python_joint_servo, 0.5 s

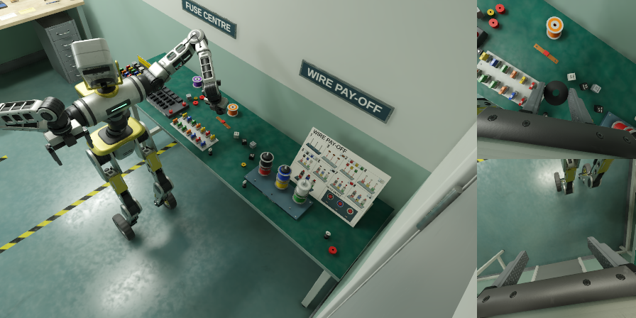R joints -4 128 40 111 -42 102 -138, 296 -274 437, 0 0 -100, 0 100 0, 110. L joints -9 118 2 123 -85 90 145, 302 439 230, -14 40 -91, 94 34 1, 43. Torso joints 426. Base. Camera 1214 -406 1315, -43 48 -77, 71 71 4
right.servo_j([-0.074, 2.231, 0.704, 1.933, -0.725, 1.779, -2.412])
right.gripper.move(0.110)
left.servo_j([-0.154, 2.052, 0.039, 2.150, -1.492, 1.564, 2.533])
left.gripper.move(0.043)
torso.move(0.426)
base.move(0.000, 0.000, 0.000)

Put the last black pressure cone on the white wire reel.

right.servo_j([-0.075, 2.232, 0.704, 1.932, -0.725, 1.779, -2.412])
left.servo_j([-0.156, 2.053, 0.041, 2.149, -1.491, 1.564, 2.534])
left.gripper.move(0.033)
base.move(0.160, 0.000, 0.001)
